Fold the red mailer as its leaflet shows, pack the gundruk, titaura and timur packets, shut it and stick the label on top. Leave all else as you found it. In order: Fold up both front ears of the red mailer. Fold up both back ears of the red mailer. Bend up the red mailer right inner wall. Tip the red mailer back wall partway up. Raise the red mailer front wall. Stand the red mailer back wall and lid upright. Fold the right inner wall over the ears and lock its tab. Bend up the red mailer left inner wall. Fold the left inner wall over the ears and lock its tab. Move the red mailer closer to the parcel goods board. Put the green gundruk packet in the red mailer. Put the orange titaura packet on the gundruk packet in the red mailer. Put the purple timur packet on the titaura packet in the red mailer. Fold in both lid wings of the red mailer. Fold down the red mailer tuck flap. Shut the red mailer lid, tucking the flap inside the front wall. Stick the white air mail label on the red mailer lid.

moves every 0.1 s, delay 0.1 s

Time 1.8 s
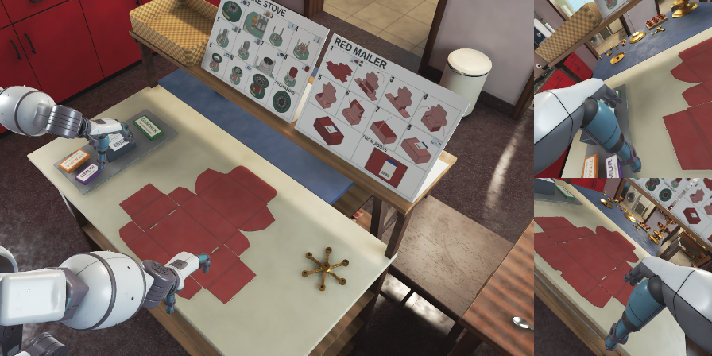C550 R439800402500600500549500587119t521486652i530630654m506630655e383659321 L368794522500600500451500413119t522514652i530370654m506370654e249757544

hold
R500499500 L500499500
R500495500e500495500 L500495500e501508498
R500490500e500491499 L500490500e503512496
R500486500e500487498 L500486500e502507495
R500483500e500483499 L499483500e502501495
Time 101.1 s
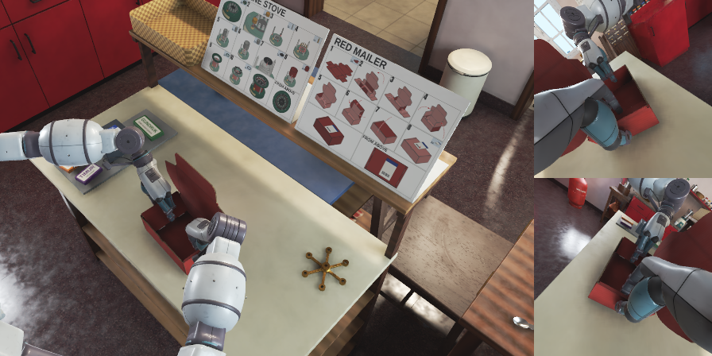C550 R446816439500600500437500578000t525547652i528570654m509556579e448764311 L411816478508599492431511571023t521466653i521400655m509445589e282752486

L499503501
Rt506523491i501477490
hold
R501501500 L499504502
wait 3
L499504501501499501500
L499504501502499502500
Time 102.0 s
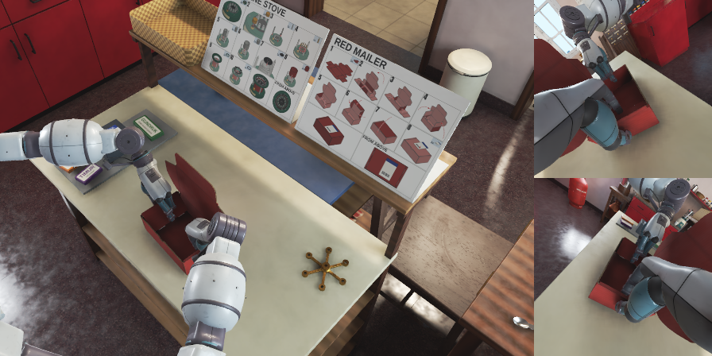C550 R446816439500600500437500578000t525547652i527570654m509556579e448764311 L411817478507600493430510571023t521466653i521401655m509445588e282752486

hold
L499504501501500502500
L499503501502500502500
L500503501502500502500
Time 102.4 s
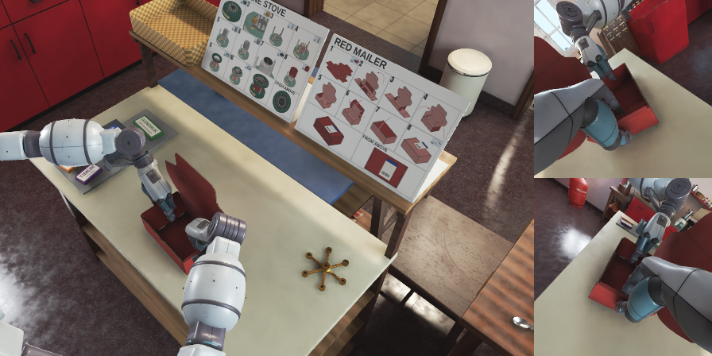C550 R446816439500600500437500578000t525547652i527570654m509556579e448764311 L411817478505600496430506571023t521466653i521402655m509445588e283752487

hold
Lt500497499i501506499
hold
hold
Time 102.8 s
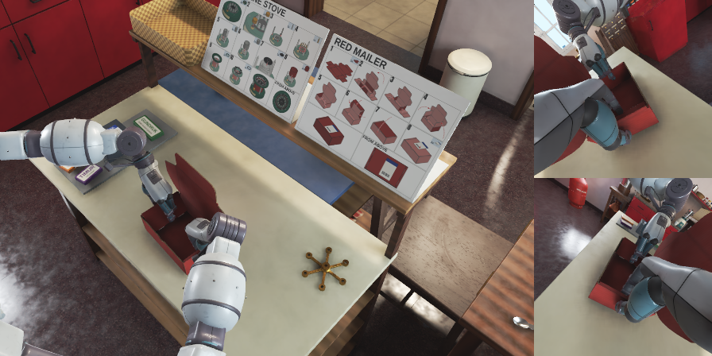C550 R446816439500600500437500578000t525547652i527570654m509556579e448764311 L411817478504600496430505571021t521465652i521403654m509445588e283751487

R500500500 L500500500t500498500
hold
L500501501
Lt500497500
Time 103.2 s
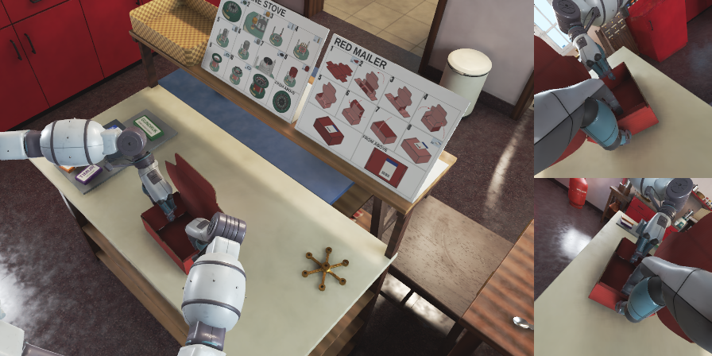C550 R446816439500600500437500578000t524546652i526570654m509556579e448764311 L411817478504600496430505571020t521465652i522404654m509445589e283751487

Li500504500
Rt506524491 Lt500496499i500505500
R501501501t506525489i503475488 Lt501495499i501506500m500500499
R502501501t506526489 L499503502t501494499i501507500
R502501501500500501500 Lt501493499i501507500
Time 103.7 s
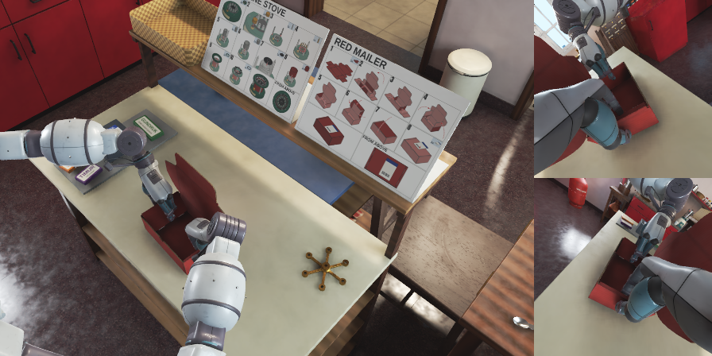C550 R446816439500600500437500578000t523547652i525570653m509556579e448764311 L411817478504600496430505571019t522464652i522406654m509445588e283751487

R501501500i505475489 Lt501492498i501508499m500501499
Lt501491498i501510499m500501498
Lt501490498i501510499
Lt501489498i501510499
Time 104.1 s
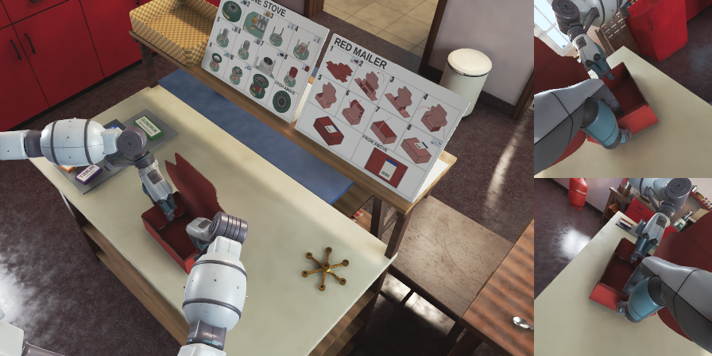C550 R447816439499600500437500578000t523547652i524570653m509556579e448764312 L411817478504600497430505572016t522463652i522408655m508444587e283751487

Lt501487497i501511498m500501498
Lt501486497i502512498
Lt501485496i502512498m500501498
Lt501484496i501511498m500501498
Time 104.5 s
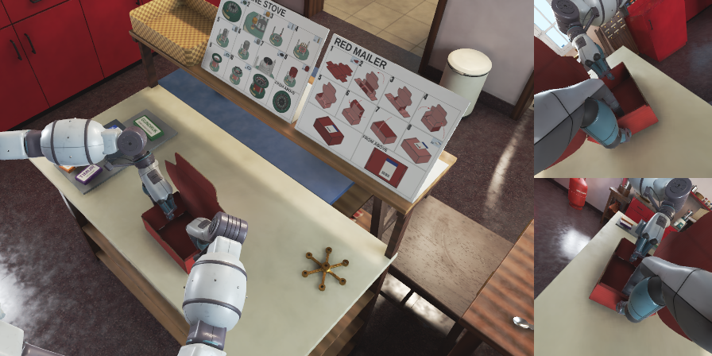C550 R447816439499600500437500578000t523547652i524570653m509556579e448764312 L411817478504600497430505572014t522462653i522412654m508444587e283751487

L499503501500500500500t501483495i501510498m500501498
L499503501500500501500t501482495i501510498
L500503501500499501500t501482494i501511498
L500503500500499501500t501481494m500502498
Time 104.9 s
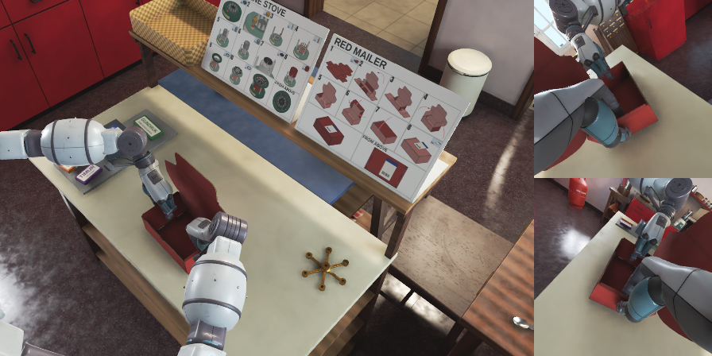C550 R447816439499600500437500578000t523547652i524570653m509556579e448764312 L411817478502600498431503572011t522460653i523415654m508443586e284751487

L499503500501500501500t502480494i501510498
L499503500501500501500t502480493i501510497m500501498
Lt502479493i501511497
Li502512497m500501498
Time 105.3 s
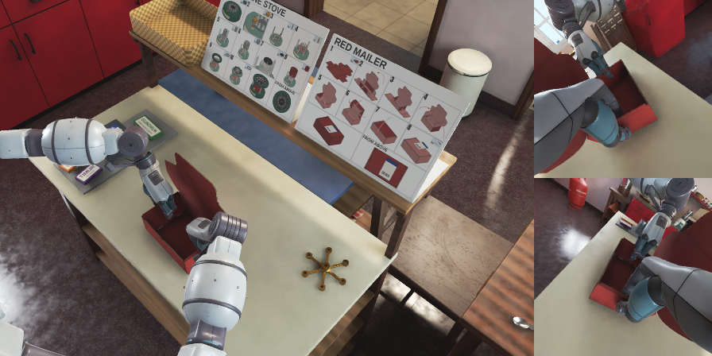C550 R447816439499600500437500578000t523547652i525570653m509556579e448764312 L411817479500600501430499572009t522459652i523417653m508442584e285750488

Lt502478492
Li502513497
L500502500t503477491i502514496m500502498
Lt503476491i502515496
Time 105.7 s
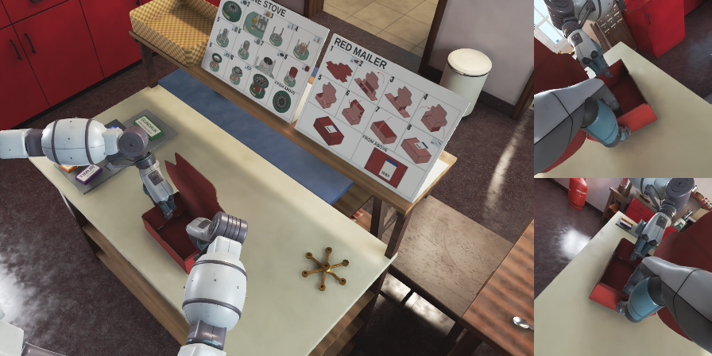C550 R447816439499600500437500578000t523547652i525570653m509556579e448764312 L411817479500600501430499572008t522458652i523417653m508443582e284750488

Li502516496
Lt503476491i503517495m500501499
Lt503472490i503521494
Lt503471489i503522493m500500499
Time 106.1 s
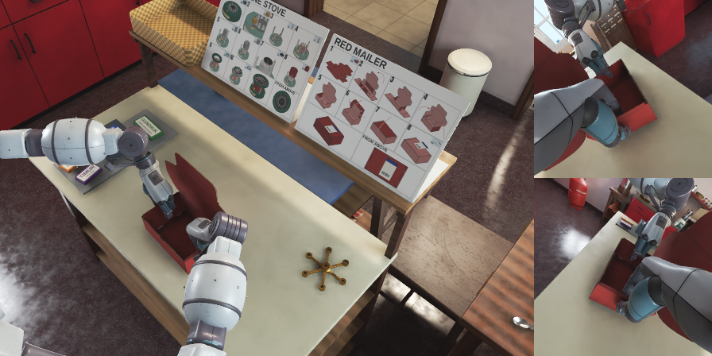C550 R447816439499600500437500578000t523547652i525570653m509556579e448764312 L410817479500600501430500572005t523456652i523417653m508444580e284750488

hold
Lm500500499
hold
hold
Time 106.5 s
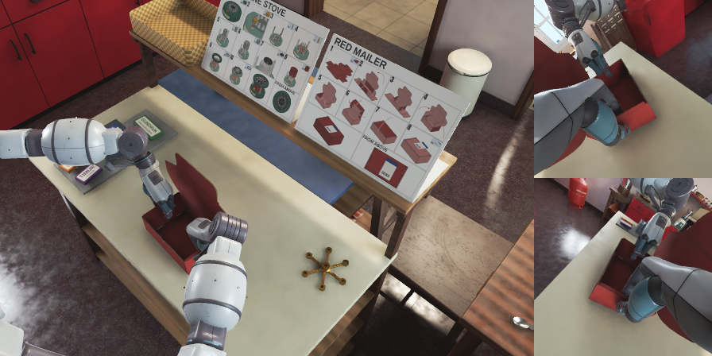C550 R447816439500600500437500578000t523547652i525570653m509556579e448764312 L410817479500600501430500572004t522455652i523418653m508443579e284750488

hold
L500503499498499499500
Rt507526489 L500504500497499498500
L499505501496499497500
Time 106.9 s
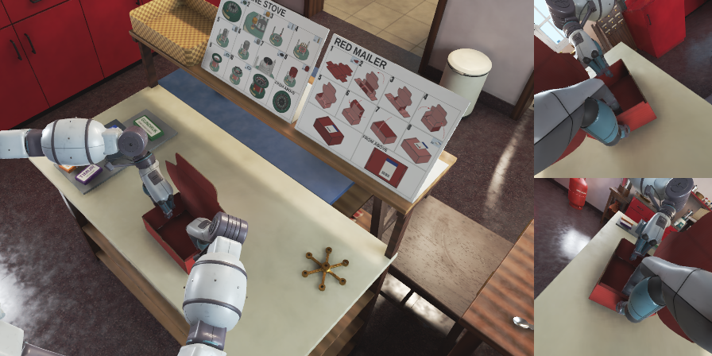C550 R447816439500600500437500578000t523547652i525570653m509556579e448764312 L410817479502600499430502571004t522455652i523418653m508443578e284751487

L499506502496499497500
L499508501497500498500
L500509501
L500510501
